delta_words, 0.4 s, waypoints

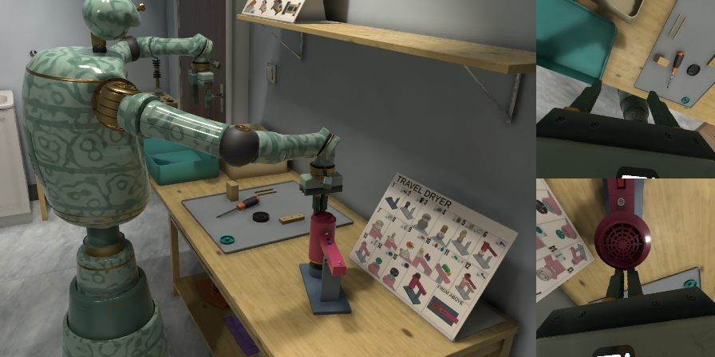R 165 614 1247, 1 100 0, -95 1 -30, 8. L -238 442 1826, 0 100 0, 61 0 -79, 80. Base. Camera 792, 1 38 93, 100 -3 0

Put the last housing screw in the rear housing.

R down 6 close 2 L right 0 B500500500
